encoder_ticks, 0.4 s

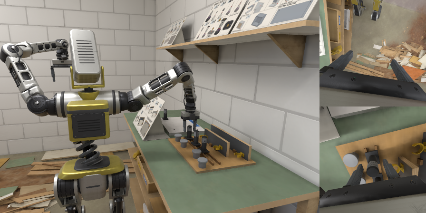R joints 31 131 -76 104 -58 52 -33, 147 -601 929, 0 0 -100, 0 -100 0, 58. L joints 154 29 -122 89 -37 100 -132, 373 153 1246, 0 0 -100, 0 100 0, 110. Torso joints 400. Base. Camera -1030 -52 1371, 94 -27 -22, -28 -96 1
2401,3533,1187,3233,1391,2634,1674,58,3806,2381,662,3056,1623,3181,543,110,400,0,0,2048

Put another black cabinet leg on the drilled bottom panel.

2399,3521,1171,3236,1380,2606,1681,58,3806,2382,662,3056,1623,3181,543,110,400,0,0,2048
